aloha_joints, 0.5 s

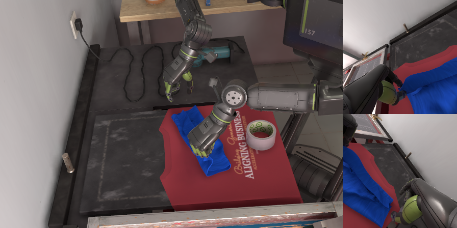R joints 88 70 -96 124 53 -77 80, 445 -307 113, -8 2 -100, 93 -35 -8, 33, tips 15 14 124, 15 80 125, 6 44 74, -10 40 66, -22 40 59. L joints 83 3 -92 66 -117 60 -136, 579 -92 89, -8 2 -100, -90 43 8, 0, tips 16 -32 125, 18 -50 125, 7 -45 63, -10 -42 56, -22 -41 51. Torso joints 397. Camera 1164 428 946, -50 -55 -66, -68 72 -8
[1.454, 0.055, -1.598, 1.151, -2.037, 1.045, -2.366, 0.00, 0.016, -0.032, 0.125, 0.018, -0.050, 0.125, 0.007, -0.045, 0.063, -0.010, -0.042, 0.056, -0.022, -0.041, 0.051, 1.544, 1.217, -1.677, 2.157, 0.926, -1.348, 1.390, 0.34, 0.015, 0.014, 0.124, 0.015, 0.080, 0.125, 0.006, 0.044, 0.074, -0.010, 0.040, 0.066, -0.022, 0.040, 0.059, 0.397]

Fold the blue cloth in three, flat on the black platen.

[1.485, 0.110, -1.593, 1.243, -2.028, 1.041, -2.421, 0.00, 0.016, -0.049, 0.119, 0.020, -0.034, 0.119, 0.007, -0.045, 0.062, -0.010, -0.043, 0.056, -0.021, -0.042, 0.050, 1.540, 1.237, -1.676, 2.153, 0.931, -1.311, 1.339, 0.34, 0.015, 0.013, 0.124, 0.015, 0.080, 0.125, 0.006, 0.044, 0.074, -0.010, 0.040, 0.065, -0.021, 0.040, 0.058, 0.397]
